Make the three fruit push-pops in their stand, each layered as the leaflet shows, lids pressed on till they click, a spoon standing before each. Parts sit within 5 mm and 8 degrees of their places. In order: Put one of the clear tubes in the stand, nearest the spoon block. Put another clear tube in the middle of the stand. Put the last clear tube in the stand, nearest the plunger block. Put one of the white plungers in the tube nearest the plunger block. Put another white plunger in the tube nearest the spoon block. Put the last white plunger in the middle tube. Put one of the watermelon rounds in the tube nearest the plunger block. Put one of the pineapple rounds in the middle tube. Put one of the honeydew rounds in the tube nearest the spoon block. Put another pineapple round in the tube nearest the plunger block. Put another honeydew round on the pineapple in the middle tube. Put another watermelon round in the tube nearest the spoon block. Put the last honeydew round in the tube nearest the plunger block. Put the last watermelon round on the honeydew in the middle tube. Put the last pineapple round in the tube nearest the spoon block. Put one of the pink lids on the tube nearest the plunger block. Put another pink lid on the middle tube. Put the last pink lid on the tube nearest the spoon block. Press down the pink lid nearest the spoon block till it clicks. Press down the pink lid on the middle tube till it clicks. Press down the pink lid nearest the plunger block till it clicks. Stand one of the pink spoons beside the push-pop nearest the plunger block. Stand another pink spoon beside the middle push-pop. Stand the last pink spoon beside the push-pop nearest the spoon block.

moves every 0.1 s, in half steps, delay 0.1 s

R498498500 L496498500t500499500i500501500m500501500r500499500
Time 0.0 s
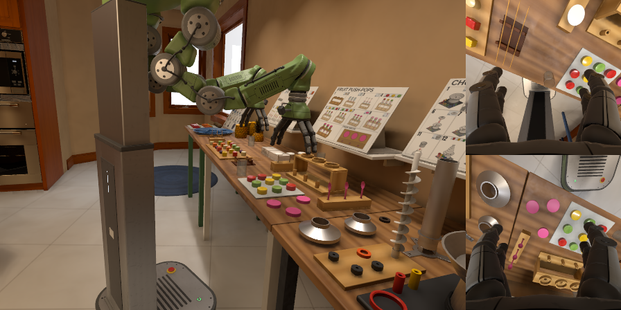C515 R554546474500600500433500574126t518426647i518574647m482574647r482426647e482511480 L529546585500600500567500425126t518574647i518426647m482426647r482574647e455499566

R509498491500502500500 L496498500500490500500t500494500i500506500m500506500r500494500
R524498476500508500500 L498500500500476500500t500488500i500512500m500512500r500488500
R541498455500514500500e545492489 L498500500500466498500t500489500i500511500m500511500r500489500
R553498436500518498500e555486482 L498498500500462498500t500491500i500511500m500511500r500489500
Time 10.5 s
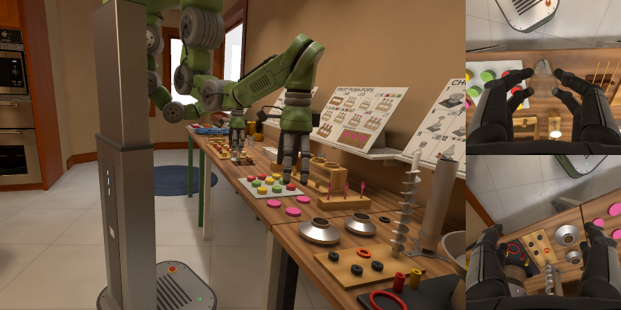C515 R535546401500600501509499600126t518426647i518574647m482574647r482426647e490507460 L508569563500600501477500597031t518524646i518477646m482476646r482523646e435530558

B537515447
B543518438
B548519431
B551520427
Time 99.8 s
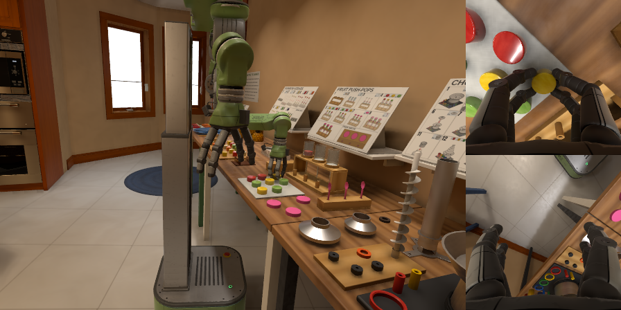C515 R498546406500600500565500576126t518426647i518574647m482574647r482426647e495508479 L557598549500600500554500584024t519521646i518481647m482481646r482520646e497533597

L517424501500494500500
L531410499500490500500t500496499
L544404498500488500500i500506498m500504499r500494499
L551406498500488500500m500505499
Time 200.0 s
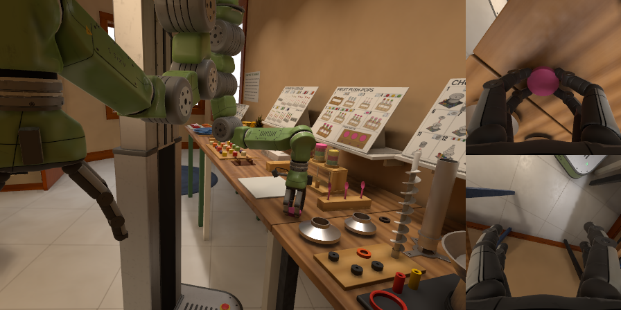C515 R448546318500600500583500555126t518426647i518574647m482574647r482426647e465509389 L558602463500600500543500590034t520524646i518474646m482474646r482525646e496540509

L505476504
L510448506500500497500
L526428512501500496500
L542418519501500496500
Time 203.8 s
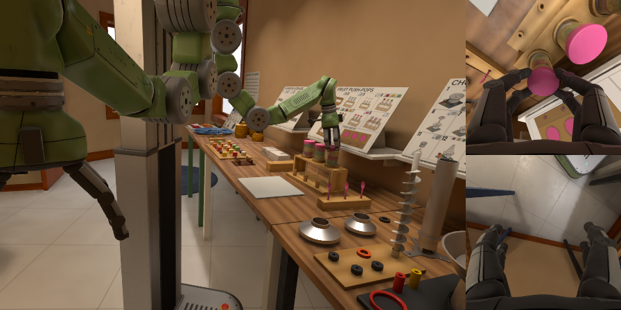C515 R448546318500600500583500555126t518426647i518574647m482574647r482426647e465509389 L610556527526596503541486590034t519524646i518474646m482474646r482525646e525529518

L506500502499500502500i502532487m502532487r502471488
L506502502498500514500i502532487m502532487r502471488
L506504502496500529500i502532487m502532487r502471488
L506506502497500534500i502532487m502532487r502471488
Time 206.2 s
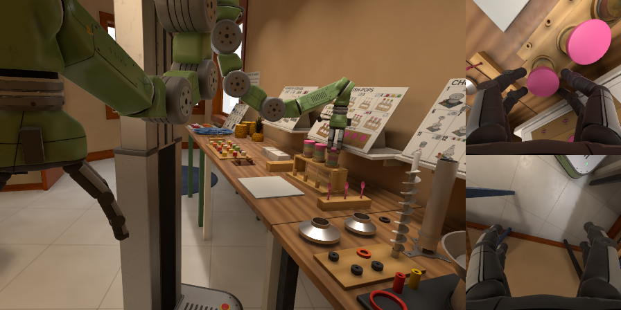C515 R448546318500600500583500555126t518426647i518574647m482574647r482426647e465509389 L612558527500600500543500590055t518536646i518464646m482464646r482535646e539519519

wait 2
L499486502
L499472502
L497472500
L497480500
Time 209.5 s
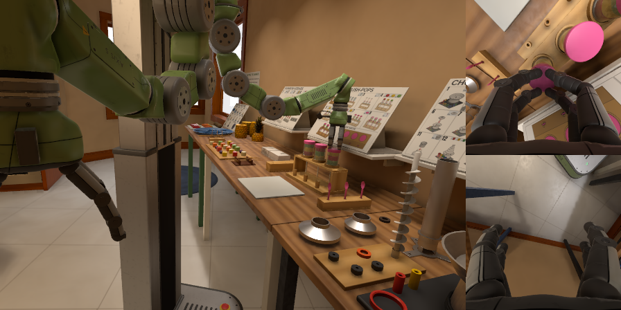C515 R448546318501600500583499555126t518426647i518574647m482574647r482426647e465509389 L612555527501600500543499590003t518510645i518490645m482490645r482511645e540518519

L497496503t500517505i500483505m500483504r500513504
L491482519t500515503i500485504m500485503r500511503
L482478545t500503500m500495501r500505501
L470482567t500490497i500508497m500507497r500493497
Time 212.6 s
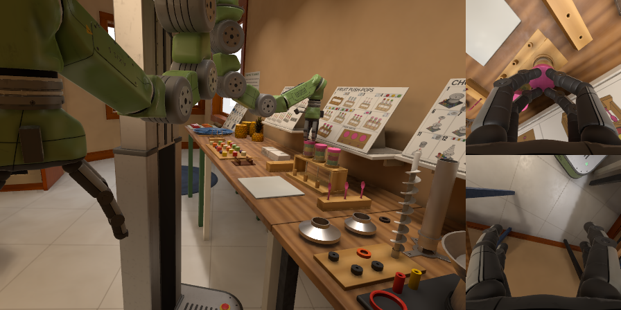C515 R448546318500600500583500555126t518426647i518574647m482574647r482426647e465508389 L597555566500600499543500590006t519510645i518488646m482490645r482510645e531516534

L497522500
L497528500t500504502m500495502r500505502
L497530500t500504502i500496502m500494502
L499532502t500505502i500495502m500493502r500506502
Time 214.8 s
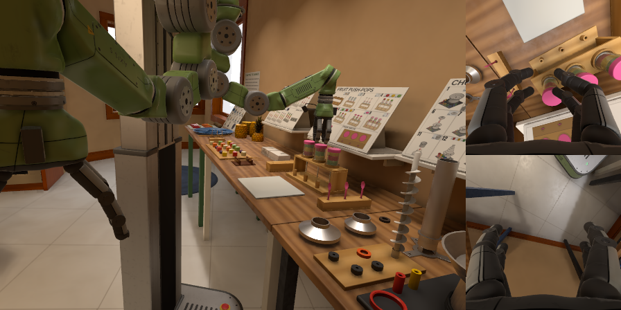C515 R449546318500600500583500555126t518426647i518574647m482574647r482426647e465509389 L594549520500600500512499599032t518524647i518476647m482476647r482524647e522514516

L488534404499478502500
L488536407497480500500
L488538410498482499500
L487542412498482499500
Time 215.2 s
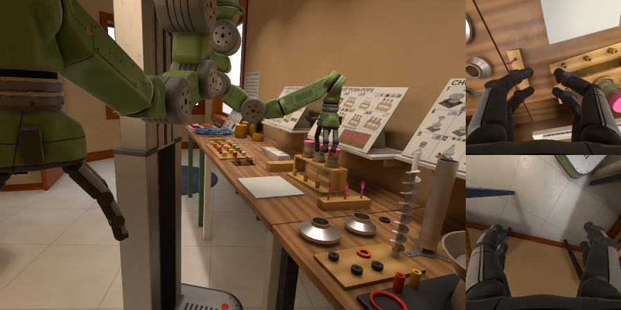C515 R448546318500600500583500555126t518426647i518574647m482574647r482426647e465509389 L591557496500600501494499600032t518524647i518476647m482476647r482524647e520523508

L486546419497484500500
L485548429497486500500
L490544448498490499500
L494536471498492499500
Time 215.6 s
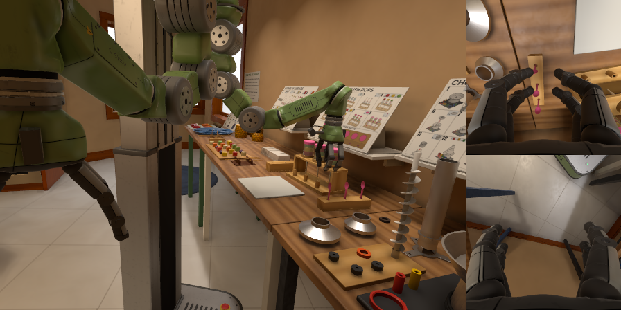C515 R448546318500600500583500555126t518426647i518574647m482574647r482426647e465509389 L589566480499600501483499599032t518524647i518476647m482476647r482524647e520529504

L496526489
L496516499
L499508502498498499500
L499502502
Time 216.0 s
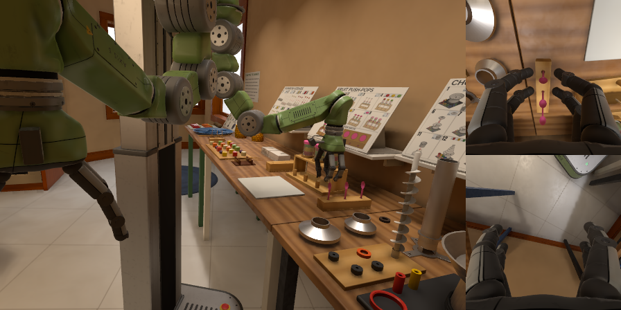C515 R448546318500600500583500555126t518426647i518574647m482574647r482426647e465509389 L588573475500600500480500598032t518524647i518476647m482476647r482524647e519532503

L499500502
hold
hold
L497518503
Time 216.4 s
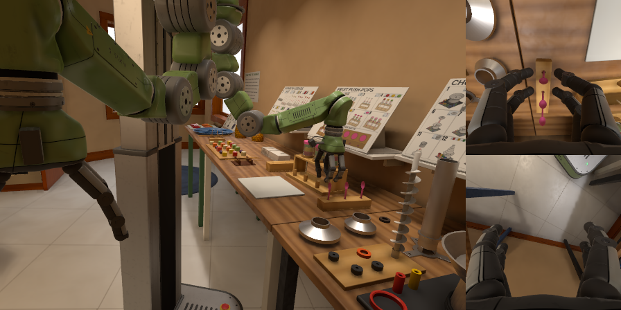C515 R448546318500600500583500555126t518426647i518574647m482574647r482426647e465509389 L588573475500600500479500598032t518524647i518476647m482476647r482524647e519532503

L497538503
L496552502
L497560500
L499556502
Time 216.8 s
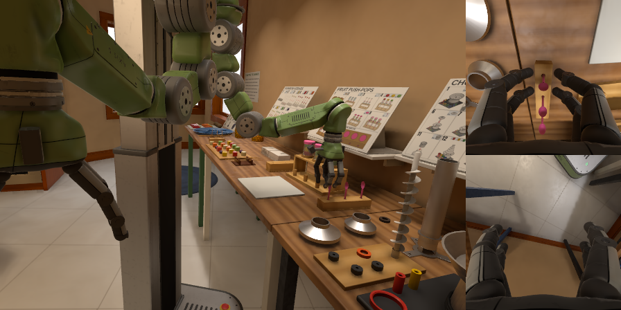C515 R448546318500600500583500555126t518426647i518574647m482574647r482426647e465509389 L588582475500600500479500598032t518524647i518476647m482476647r482524647e517534503

L499544502
L497530503
L497518503
hold
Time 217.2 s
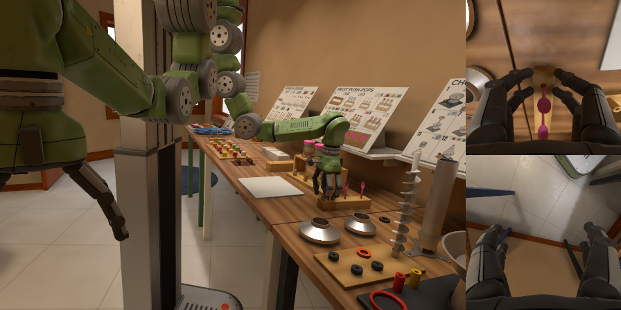C515 R449546318500600500583500555126t518426647i518574647m482574647r482426647e465509389 L588591475500600500479500598032t518524647i518476647m482476647r482524647e517535503

hold
hold
Lt500497500i500503500m500503500r500497500
Lt500495500i500505500m500506500r500494500
Lt500495500i500505500
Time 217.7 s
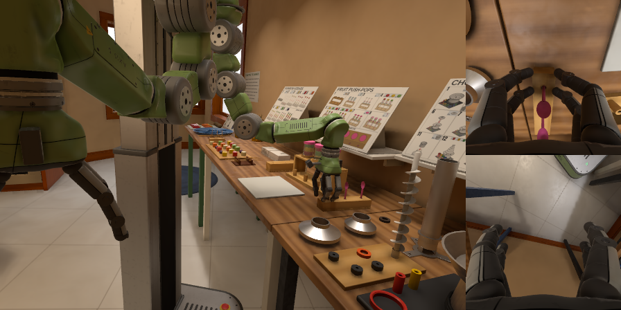C515 R448546318500600500583500555126t518426647i518574647m482574647r482426647e465509389 L588592475500600500479500598031t518523647i518477647m482477647r482523647e516535504

Lt500495500i500505500m500506500r500494500
Lt500495500i500505500m500506500r500494500
Lt500495500i500505500m500506500r500494500
Lt500495500i500505500m500506500r500494500
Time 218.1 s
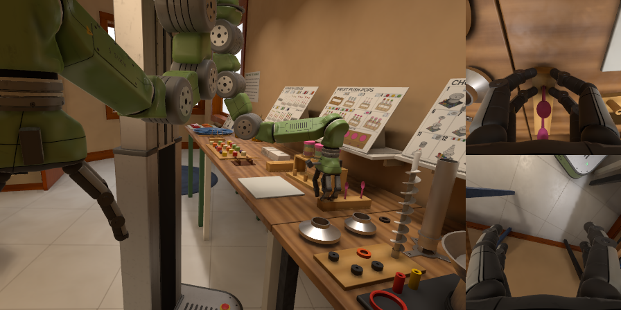C515 R448546318500600500583500555126t518426647i518574647m482574647r482426647e465509389 L588592475500600500479500598018t518517647i518483647m482484647r482516647e516535504

Lt500495500i500505500m500506500r500494500
Lt500495500i500505500m500506500r500494500
Lt500495500i500505500m500506500r500494500
Lt500495500i500505500m500501499r500499499
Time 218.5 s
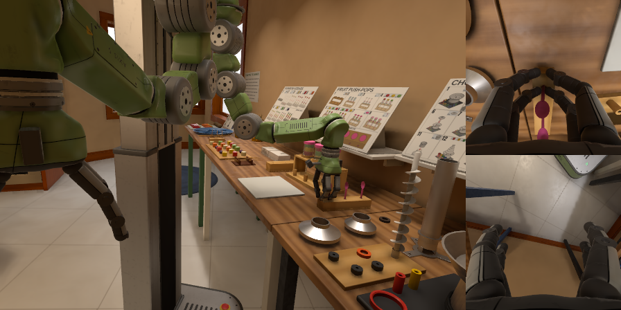C515 R448546318500600500583500555126t518426647i518574647m482574647r482426647e465509389 L588592475500600500479500598006t518510647i518489647m482490647r482510647e516535504

Lt500495500i500505500
Lt500499499i500502499m500506498r500494498
Lt500496497i500507496m500512496r500488496
Lt500498498i500504497m500509497r500491497
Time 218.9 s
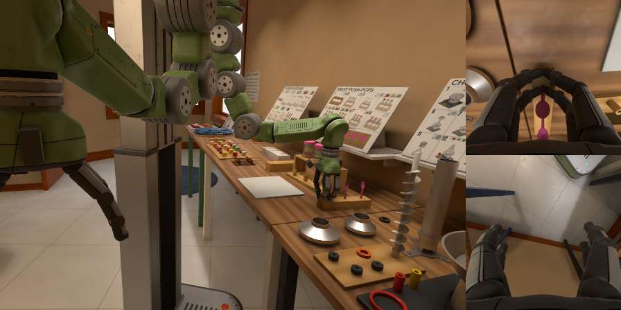C515 R448546318500600500583500555126t518426647i518574647m482574647r482426647e465509389 L588592475500600500479500598000t518506647i518492647m482491647r482509647e516535504

hold
hold
L499486502
L499468502
L497450503
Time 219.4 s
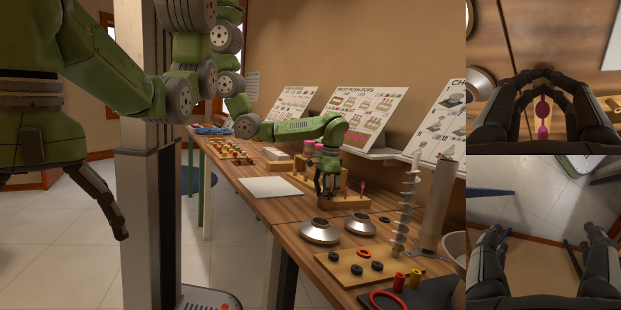C515 R448546318500600500583500555126t518426647i518574647m482574647r482426647e465509389 L588590475500600500479500598000t518506646i518493646m482491647r482509647e516535504

L498440509
L500436527
L500438551499498502500
L501446575499496502500
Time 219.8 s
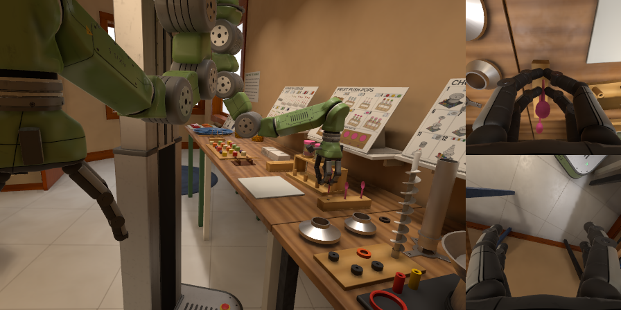C515 R448546318500600500583500555126t518426647i518574647m482574647r482426647e465509389 L588577479501600500479501598000t518506646i518493646m482491647r482509647e517534504

L497456591502494501500
L494464601502494501500
L491472604502496501500
L488480604502496501500
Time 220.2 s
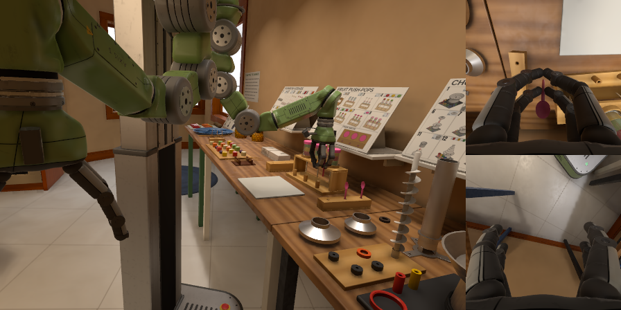C515 R448546318500600500583500555126t518426647i518574647m482574647r482426647e465509389 L587567501501600499475501597000t518506646i518493646m482491647r482509647e515531511

L487486606502494501500
L483494607502494501500
L481500606502494501500
L479506606502494501500
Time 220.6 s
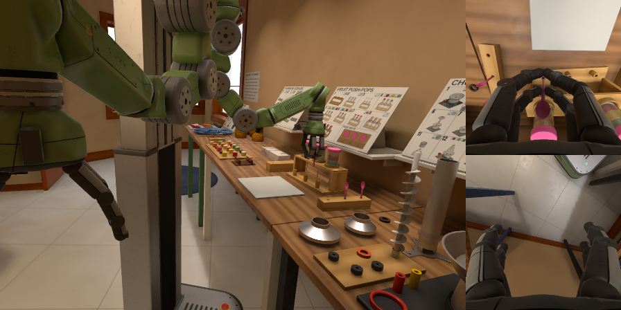C515 R448546318500600500583500555126t518426647i518574647m482574647r482426647e465509389 L584565520500600499471501596000t518506646i518493646m482491647r482509647e513530515

L477510605502494501500
L473520601503494500500
L471528597503494500500
L469538584
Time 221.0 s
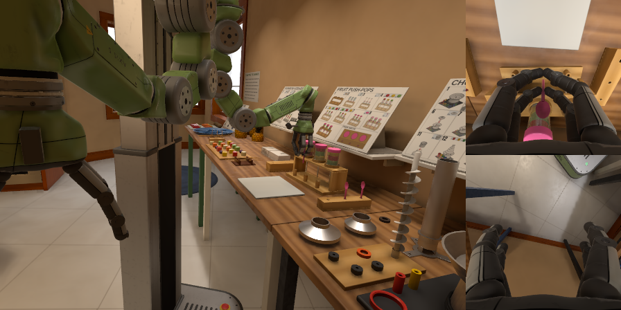C515 R448546318500600500583500555126t518426647i518574647m482574647r482426647e465509389 L579568542500600499467501594000t518506646i518493646m482491647r482509647e510531520

L470544567502496501500
L479540542
L484532521501498498500
L492522509
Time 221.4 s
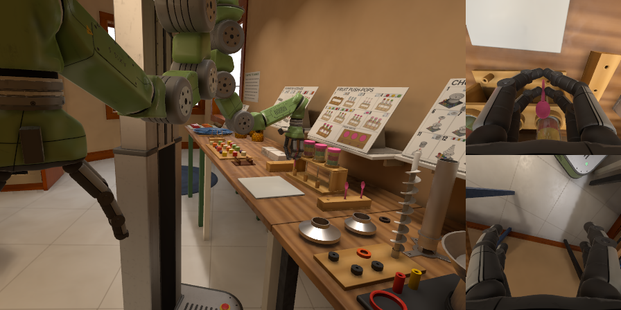C515 R448546318500600500583500555126t518426647i518574647m482574647r482426647e465509389 L574577555499600499465501594000t518506646i518493646m482491647r482509647e508534523

L496512505
L499504502
hold
hold
hold
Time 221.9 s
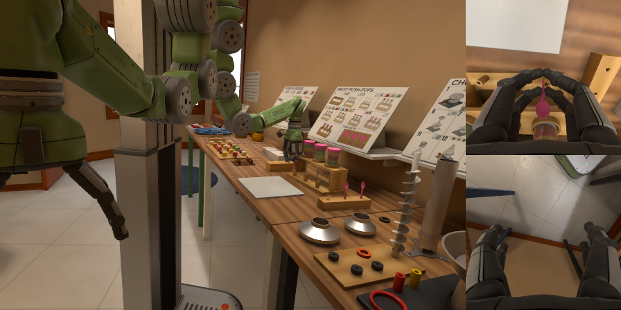C515 R448546318500600500583500555126t518426647i518574647m482574647r482426647e465509389 L573580555500600500465501594000t518506646i518493646m482491647r482509647e506535522

L503500505
L509502511
L512502513
L514502515
L512502513
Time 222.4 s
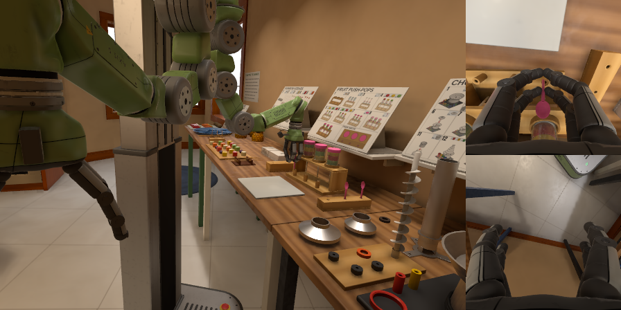C515 R448546318500600500583500555126t518426647i518574647m482574647r482426647e465509389 L575580557500600499465501594000t518506646i518493646m482491647r482509647e508534523

L508504509
L502506504
L498506499
L498506499
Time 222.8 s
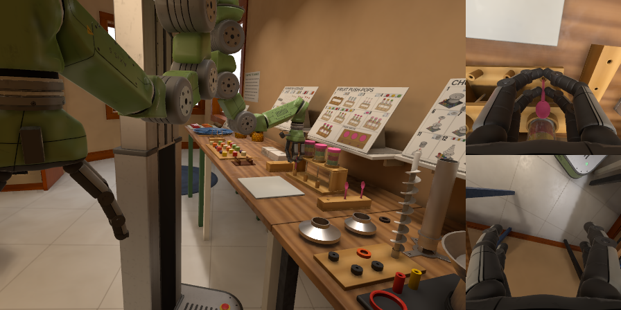C515 R448546318500600500583500555126t518426647i518574647m482574647r482426647e465509389 L577581559500600499465501593000t518506646i518493646m482491647r482509647e510534525

L499508502
L499508502
L499508502
L499506502
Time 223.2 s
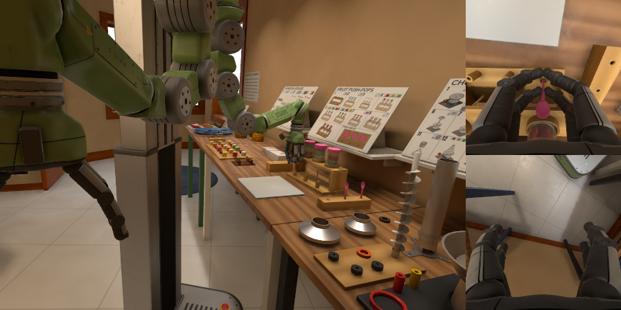C515 R448546318500600500583500555126t518426647i518574647m482574647r482426647e465509389 L577583559500600500464500593000t518506646i518493646m482491647r482509647e510535524

hold
hold
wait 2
L500516500
L500530500
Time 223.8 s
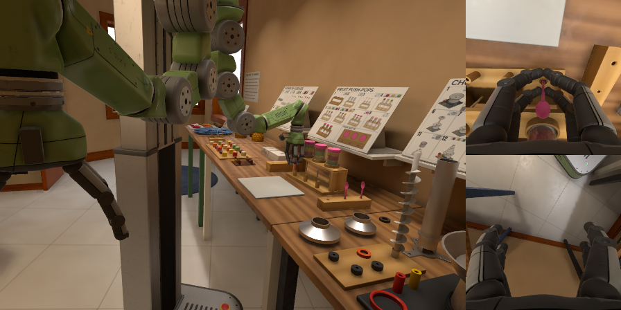C515 R448546318500600500583500555126t518426647i518574647m482574647r482426647e465509389 L577584559500600500465500594000t518506646i518493646m482491647r482509647e510535524

L499528502
L499518502i500503499
L497510500t500503500i500499500m500503498r500497498
Lt500511501i500491501m500493499r500507499
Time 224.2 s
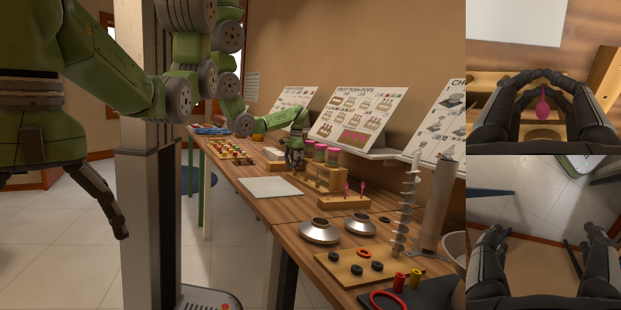C515 R448546318500600500583500555126t518426647i518574647m482574647r482426647e465509389 L577589559500600499465501594000t518506646i518493646m482491647r482509647e510536524

Lt500516501i500485501m500487500r500513500
Li500486501m500486500r500514500
Lm500491500r500509500
hold
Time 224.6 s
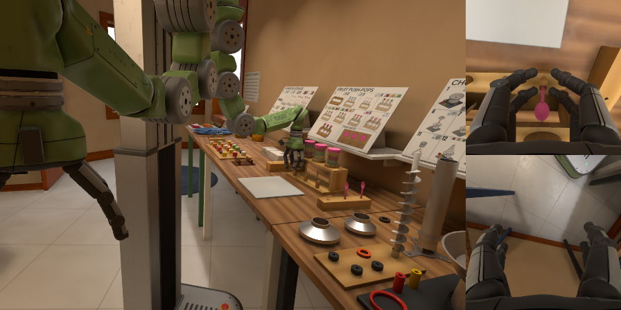C515 R448546318500600500583500555126t518426647i518574647m482574647r482426647e465509389 L577590559500600500465500594024t518521647i518481647m482481647r482520647e509536524

Lr500501500
hold
hold
L499476502t500501500i500499500m500499500r500501500
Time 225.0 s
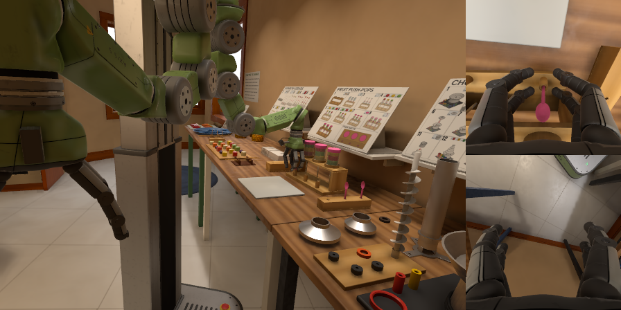C515 R448546318500600500583500555126t518426647i518574647m482574647r482426647e465509389 L577590559500600500465500594030t518523647i518477647m482477647r482523647e509536524

L499448502
L500422500
L502408491500502500500
L509414468499504502500
